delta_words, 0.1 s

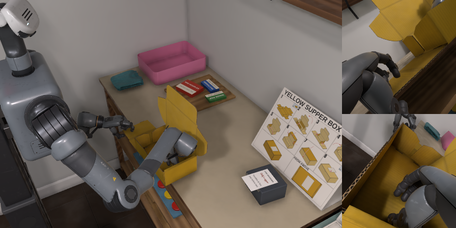R -56 1104 1076, 0 100 -2, -44 2 90, 35, tips 17 22 123, 26 72 125, 6 73 125, -15 73 121. L -275 1127 1333, 62 79 2, -79 62 -2, 28, tips 17 -16 108, 27 -77 110, 6 -44 75, -13 -40 67. Base. Camera 1123, -4 61 79, 100 6 0

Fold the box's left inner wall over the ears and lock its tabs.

R down 11 near 2 tipnear 1 tipright 1 open 4t500500500i501508501m500501501r500500500 L right 20 up 3 away 10 tipaway 0 open 1t500500500i500500500m500500500r500500500 B500500500
